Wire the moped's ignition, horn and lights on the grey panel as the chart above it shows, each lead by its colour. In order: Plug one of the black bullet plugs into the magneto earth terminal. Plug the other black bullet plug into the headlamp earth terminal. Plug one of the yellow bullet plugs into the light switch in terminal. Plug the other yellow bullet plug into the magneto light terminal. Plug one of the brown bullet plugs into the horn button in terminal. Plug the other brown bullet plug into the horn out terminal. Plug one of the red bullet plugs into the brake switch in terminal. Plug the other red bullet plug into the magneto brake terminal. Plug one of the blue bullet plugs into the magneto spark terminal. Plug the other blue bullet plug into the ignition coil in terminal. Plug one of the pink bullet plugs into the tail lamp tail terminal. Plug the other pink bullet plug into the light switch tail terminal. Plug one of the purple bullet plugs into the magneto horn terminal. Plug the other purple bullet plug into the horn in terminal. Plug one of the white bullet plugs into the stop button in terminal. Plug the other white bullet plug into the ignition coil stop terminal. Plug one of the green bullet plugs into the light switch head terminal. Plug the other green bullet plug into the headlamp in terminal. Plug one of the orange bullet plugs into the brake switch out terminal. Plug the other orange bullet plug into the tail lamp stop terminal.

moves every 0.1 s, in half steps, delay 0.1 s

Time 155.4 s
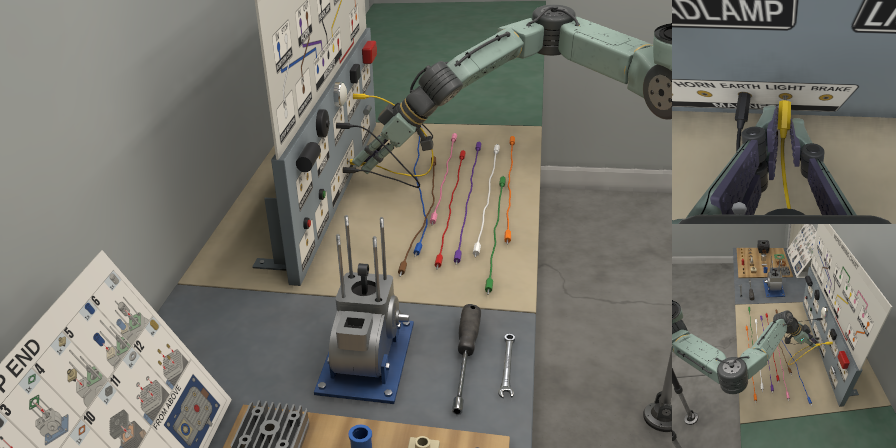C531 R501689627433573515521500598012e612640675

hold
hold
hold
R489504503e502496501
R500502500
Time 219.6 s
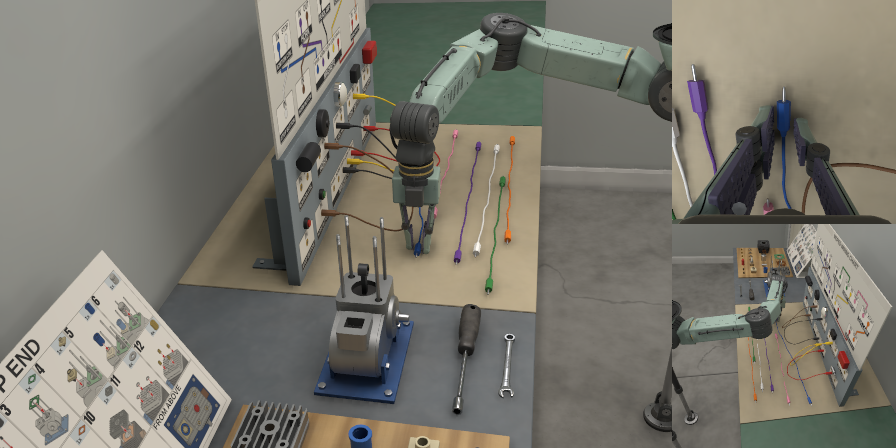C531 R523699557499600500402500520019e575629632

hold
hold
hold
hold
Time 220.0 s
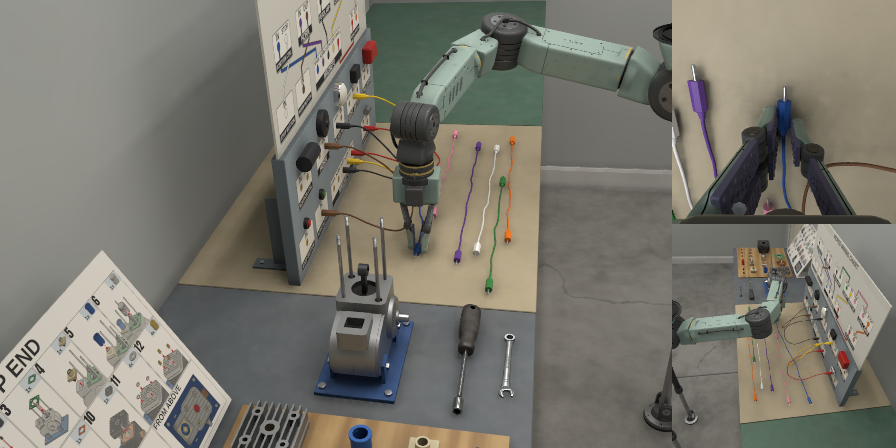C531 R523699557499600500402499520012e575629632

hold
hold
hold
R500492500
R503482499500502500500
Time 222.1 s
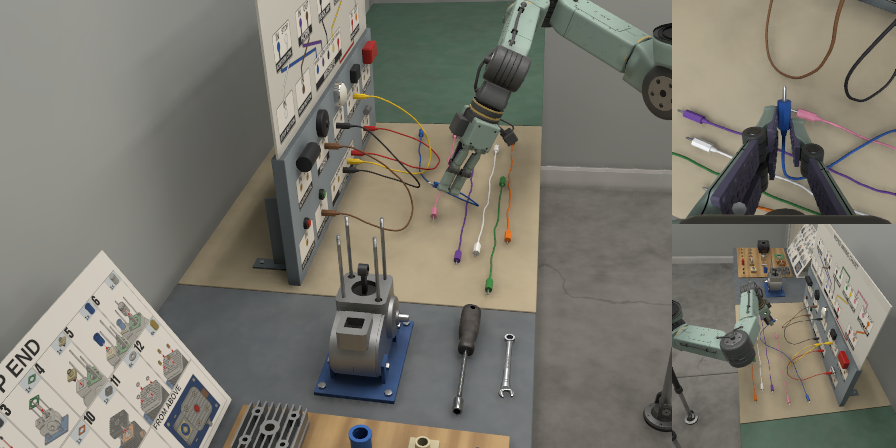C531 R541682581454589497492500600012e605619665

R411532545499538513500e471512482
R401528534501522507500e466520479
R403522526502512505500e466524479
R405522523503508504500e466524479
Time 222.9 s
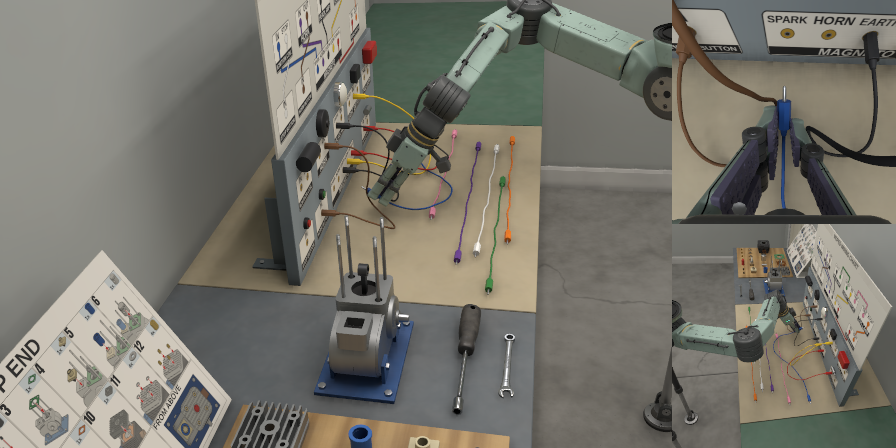C531 R506692594446584512522500598012e594626658

R456510510e483514486
R471506507e490508492
R487502502499500502500
hold
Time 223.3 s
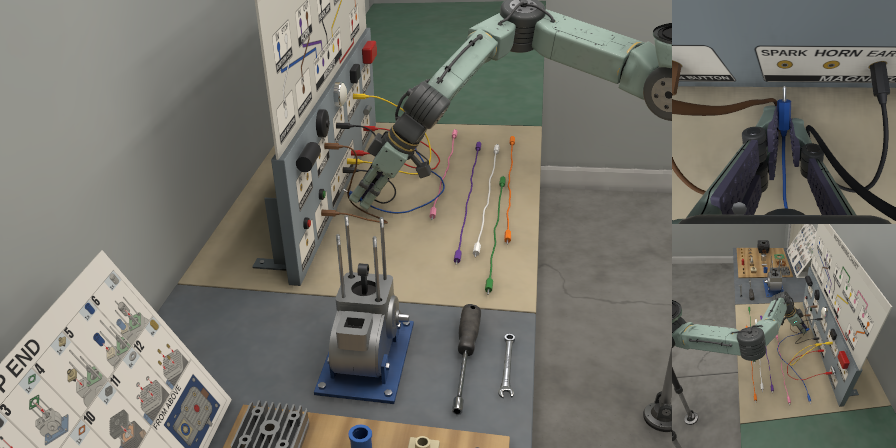C531 R498694596446583513524500597012e590629655

hold
hold
hold
hold
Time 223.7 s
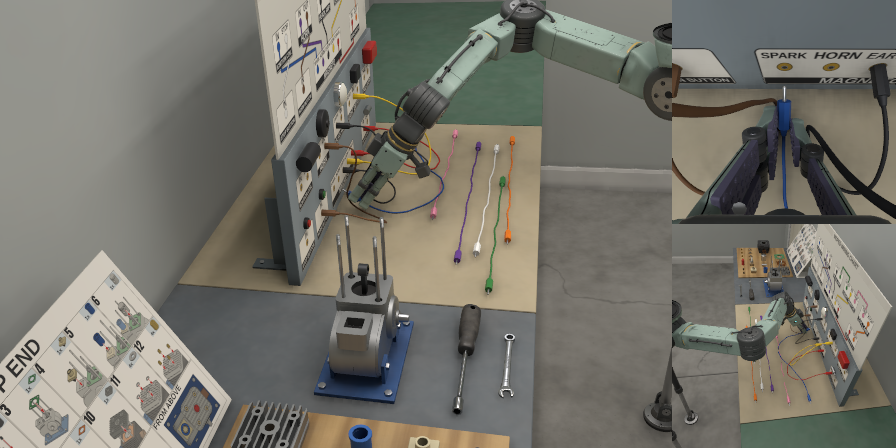C531 R498694596445583513524500597012e590629655

hold
hold
hold
R495500502
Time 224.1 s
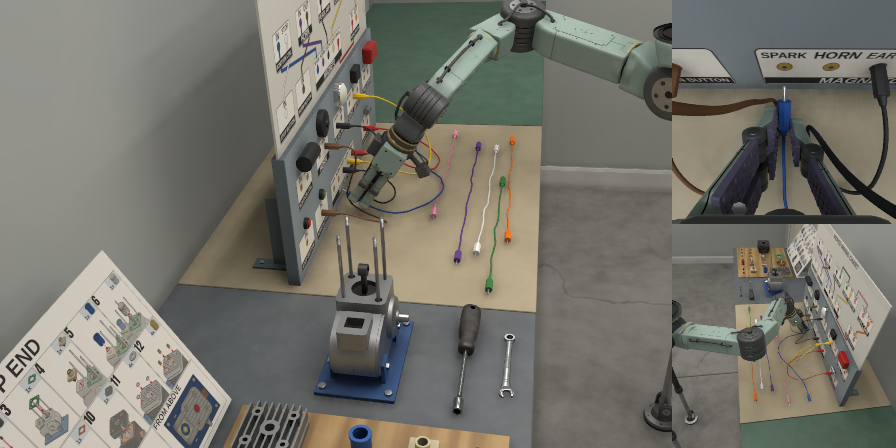C531 R498694596445583513524500597012e590629655

R487500502
R484498505
R484498505
R484498505
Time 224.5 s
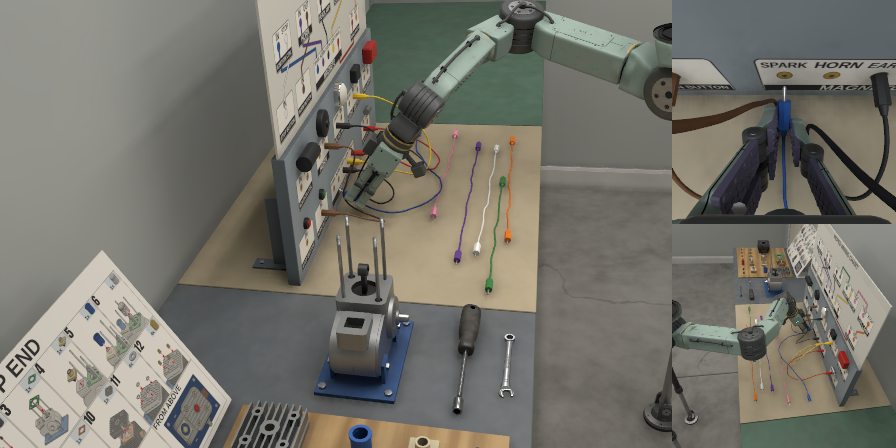C531 R495694597446583513524500597012e589630654

R485500503
R487500502
R490498501
R495498502502500501500
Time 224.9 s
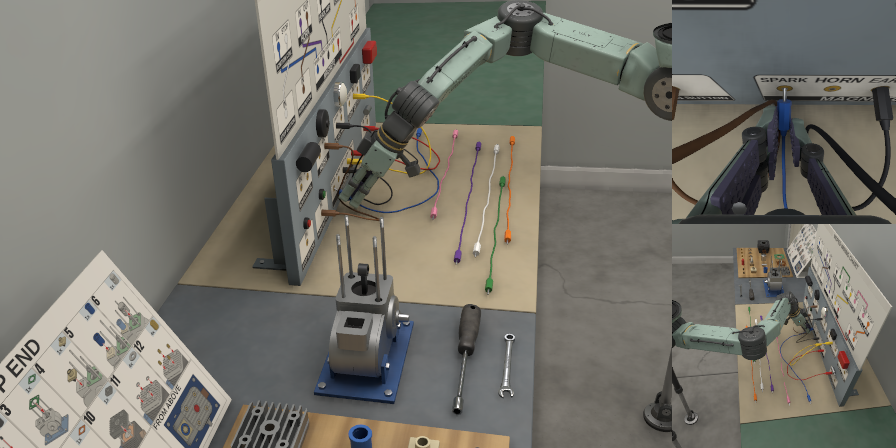C531 R493693597446583513524500597012e588630654

R497494501502500505500
R502488501503498511500
R504484500504498514500
R504482500505498516500e511486509
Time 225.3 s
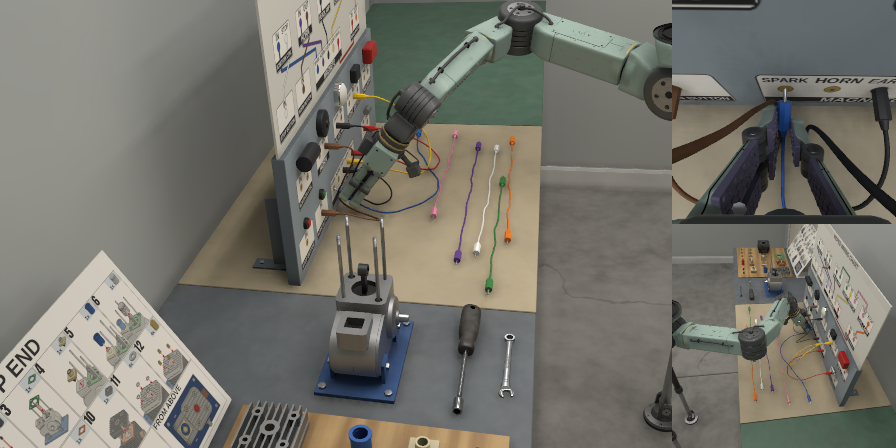C531 R493693597443581514523500597012e589630654

R503478499504498518500e513484509
R500478500502498517500
R496480503503498515500
R495486502
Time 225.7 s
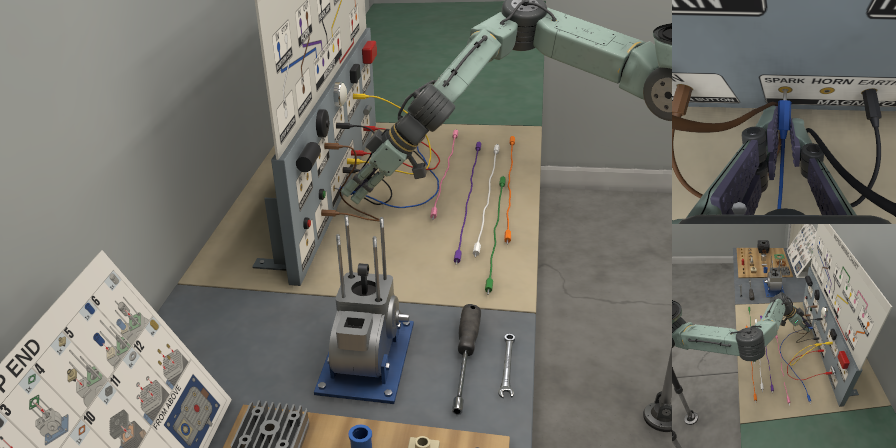C531 R495690597435575515522500598012e591628656

hold
R496496498500500504500
hold
hold
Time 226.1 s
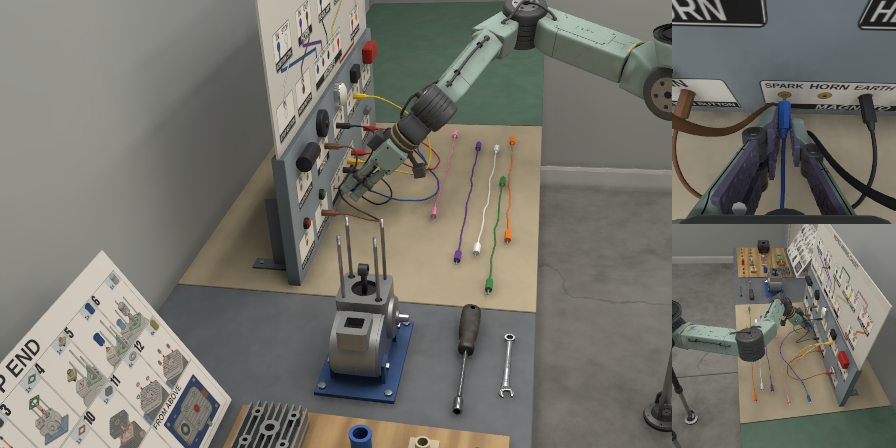C531 R494689597433572515522500598012e591628656

R492498502
R486500504
R484500505
R484502505
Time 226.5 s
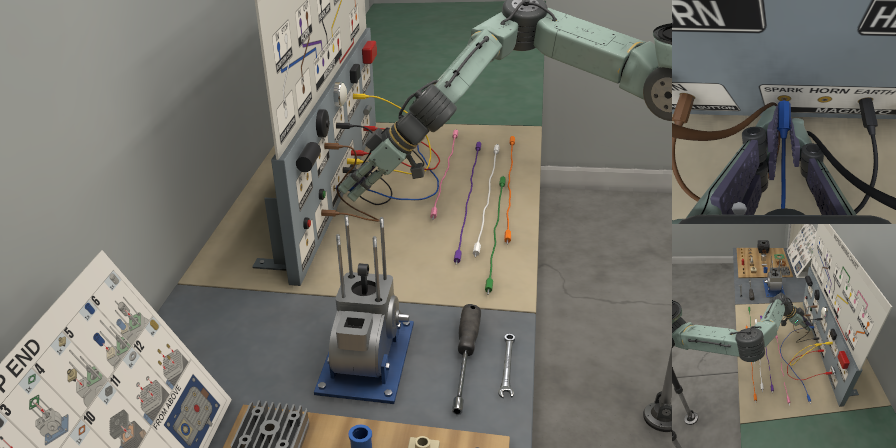C531 R493689597432572515522500598012e591628656

R479502505
R479502505
R485502503
R486500504
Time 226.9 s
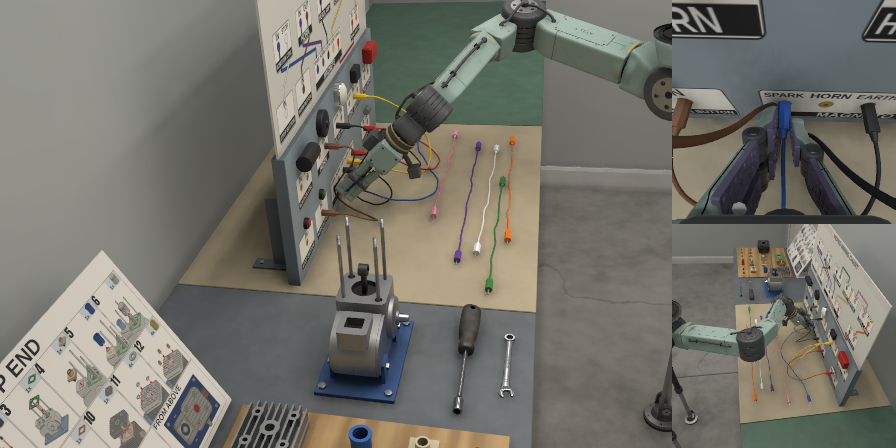C531 R492689597432572515522500598011e591629656

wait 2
R495500502
R500498500
R502498501
hold
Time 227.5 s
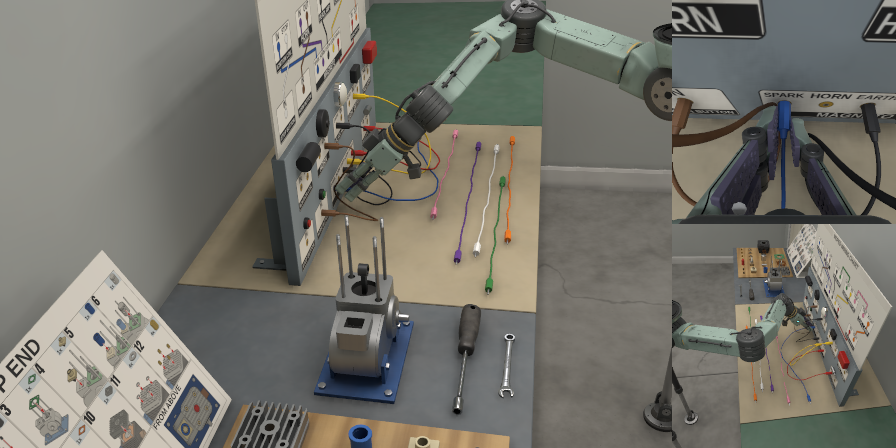C531 R492690597432572515522500598011e591629656

hold
R502498501500500500510
Re501490498
hold
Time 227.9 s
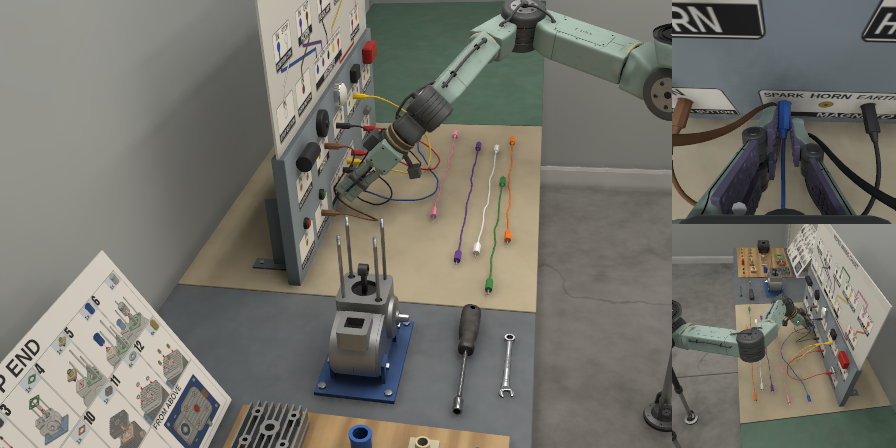C531 R492689598432572515521500598013e591629656

R501500498
hold
hold
R503498499
R510496499
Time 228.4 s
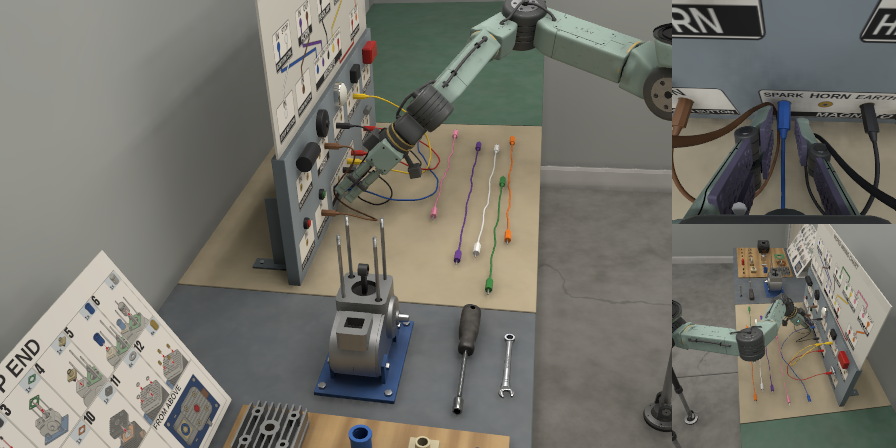C531 R492689597432572515521500598022e591628656

R523490495
R544484490500502500500
R563480485499504497500e518476510
R579482482500508496500e518474510
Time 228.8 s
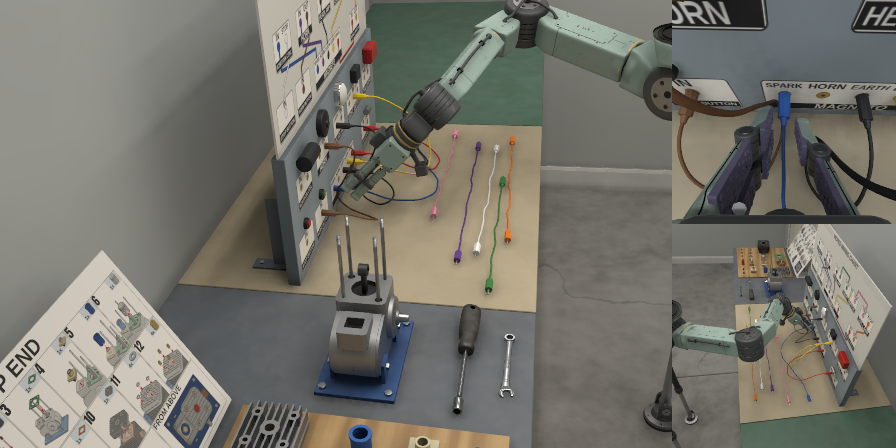C531 R497687596432572515522500598022e593627658

R590484479498510495512e516472504
R598488476499512493500e512474502
R605492476498514492521e508476498
R610492474498516492500
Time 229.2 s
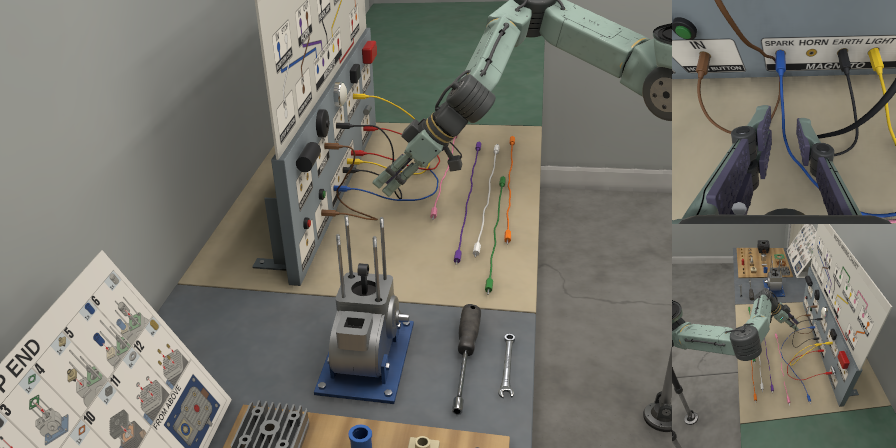C531 R515684592435574518528500596029e596621659

R615490481497518489500e499510502
R618488497496524486500e501518507
R606484531493532484500e523508524
R579476576490540481500e555492544
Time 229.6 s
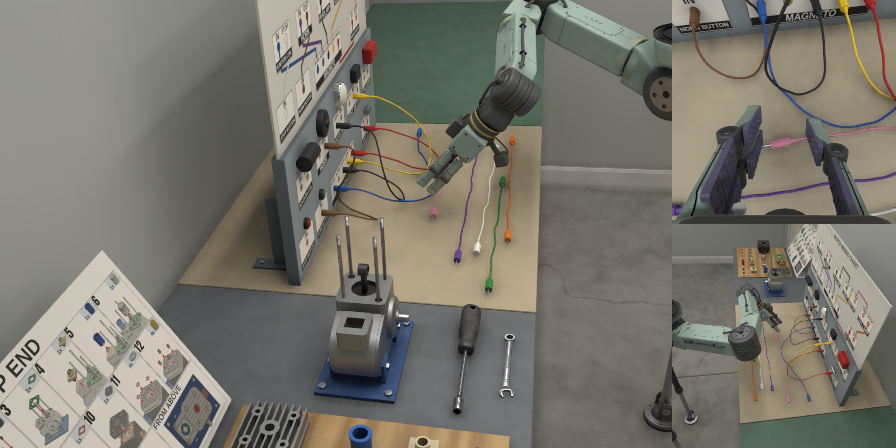C531 R541681589445579525542501591044e599621661

R550474612489546478500e583482557
R530476628487546479500e593488558
R522476633486546481500e596502558
R518474633483546481500e591512550
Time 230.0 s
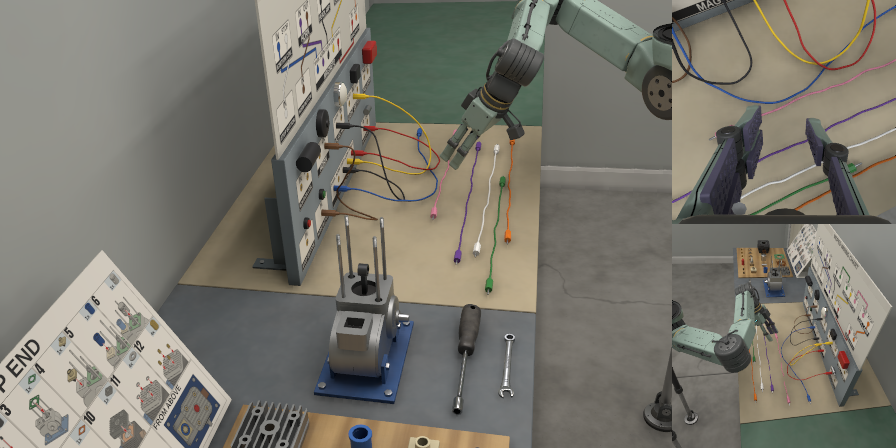C531 R550677608462587532565501576044e612619670

R517474631482546483500e585512540
R517474635483546486500e582512534
R518474633481544489500e577512526
R519474631481544489500e569508520
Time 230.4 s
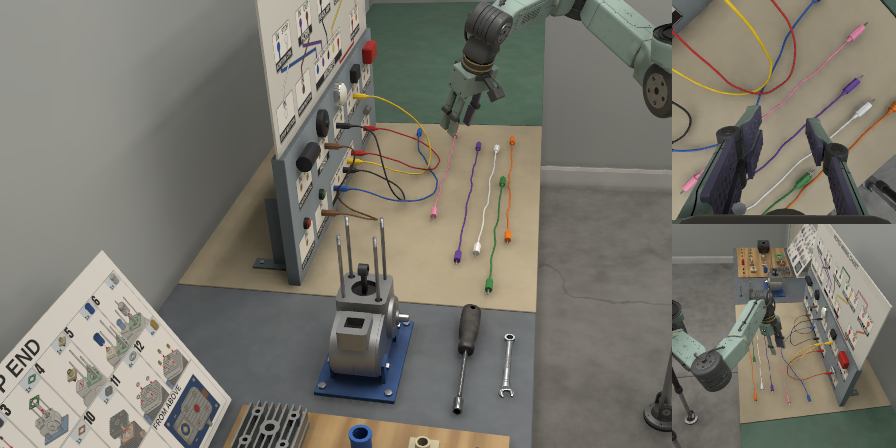C531 R554671635483594528586500552044e630622679

R516474632480546491500e564494512
R515474630481544494500e551494507
R504478625480542496500e527504506
R486488625479542497500e503512504
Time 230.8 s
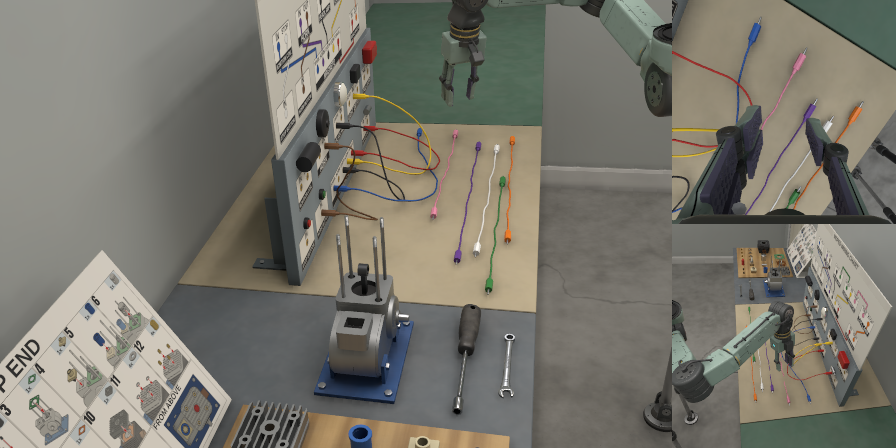C531 R558666662496598517597500522044e644622683

R459502612483536498500
R435512592489528499500
R422520567493520501500
R425522550495514502500
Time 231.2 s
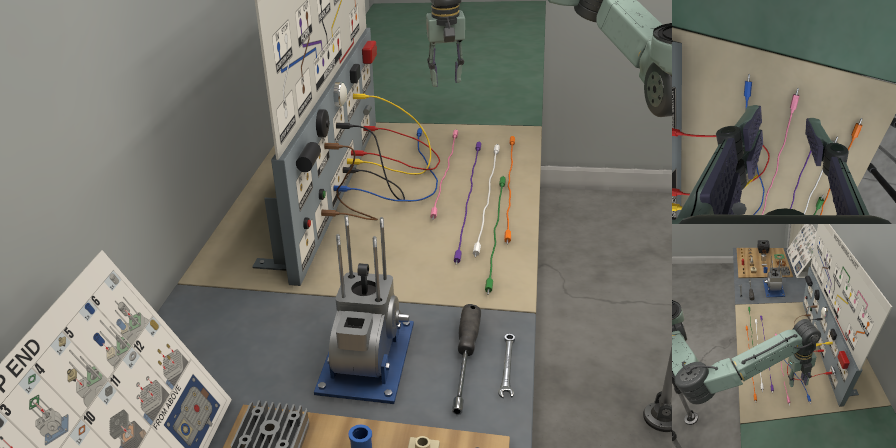C531 R551665686501600503600499497044e638625682

R437520536499508502500
R456514521501504503500e459502487
R475508509502502501500
R487502502
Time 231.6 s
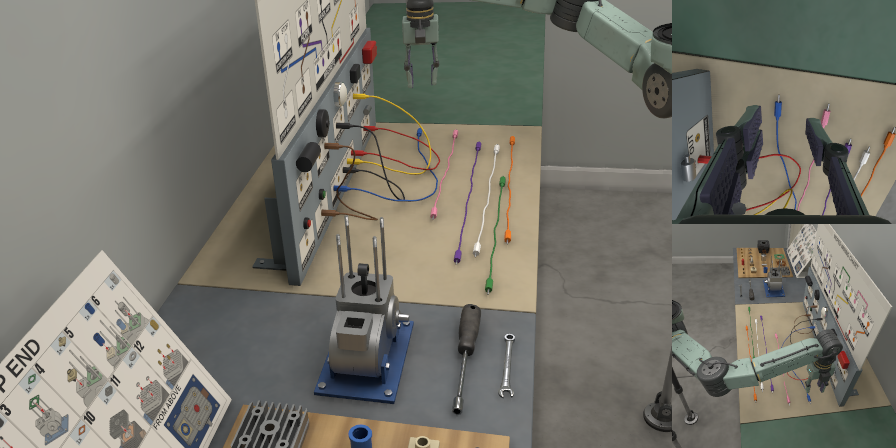C531 R539669694501600499599499489044e625628679

R494500499502500501500
hold
hold
hold
